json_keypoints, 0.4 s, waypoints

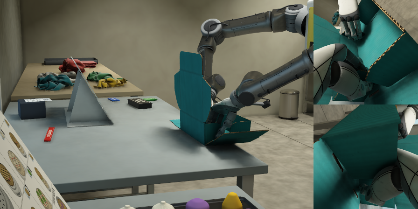R 637 -104 800, 72 1 -70, 8 99 9, 0, tips 19 49 130, 23 64 134, 7 62 133, -11 63 131. L 625 115 811, 36 -1 -93, -14 99 -6, 0, tips 18 -46 132, 24 -60 134, 6 -58 135, -11 -56 131. Base. Camera 1225 1448 1182, -27 -95 -18, -96 27 0
{"right": {"points": [551.1, -105.0, 883.2, 636.5, -114.1, 798.8, 638.0, -94.3, 800.6], "thumb": [18.8, 49.5, 129.7], "index": [23.4, 63.9, 133.7], "middle": [6.7, 61.7, 132.6], "ring": [-10.9, 62.7, 131.3]}, "left": {"points": [582.0, 116.3, 922.5, 624.0, 125.4, 810.0, 626.8, 105.6, 811.2], "thumb": [18.0, -46.1, 132.4], "index": [23.6, -60.5, 134.2], "middle": [5.9, -57.7, 135.1], "ring": [-11.4, -55.8, 130.8]}, "base": [0.0, 0.0, 0.000]}

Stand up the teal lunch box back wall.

{"right": {"points": [549.0, -106.5, 869.8, 636.1, -116.2, 787.2, 637.5, -96.3, 788.8], "thumb": [19.8, 65.3, 122.5], "index": [22.4, 51.6, 129.5], "middle": [6.6, 59.7, 131.6], "ring": [-11.0, 62.6, 131.3]}, "left": {"points": [582.7, 120.2, 926.3, 624.8, 128.7, 813.8, 627.4, 108.9, 815.1], "thumb": [17.9, -44.9, 132.5], "index": [23.5, -61.6, 134.3], "middle": [6.0, -58.8, 135.2], "ring": [-11.5, -56.9, 130.8]}, "base": [0.1, 0.2, 0.000]}
